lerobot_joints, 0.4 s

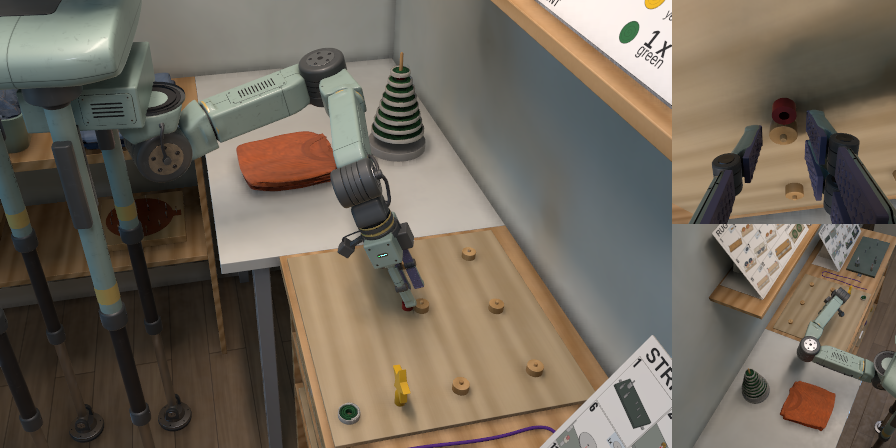R joints -22 103 89 115 101 82 98, 680 -286 854, 40 -9 -91, 23 97 0, 36. Torso joints 597. Base. Camera 450 -1233 1728, 8 80 -60, 99 -10 0
{"j1.pos": -21.9, "j2.pos": 103.2, "j3.pos": 88.8, "j4.pos": 114.7, "j5.pos": 101.3, "j6.pos": 81.6, "j7.pos": 98.0, "grip.pos": 30, "t1.pos": 596.6, "forward.pos": 0.0, "left.pos": 0.0, "turn_left.pos": 0.0}

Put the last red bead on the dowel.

{"j1.pos": -21.7, "j2.pos": 102.1, "j3.pos": 90.8, "j4.pos": 115.2, "j5.pos": 103.4, "j6.pos": 80.3, "j7.pos": 97.1, "grip.pos": 30, "t1.pos": 596.6, "forward.pos": 0.1, "left.pos": 0.0, "turn_left.pos": 0.0}
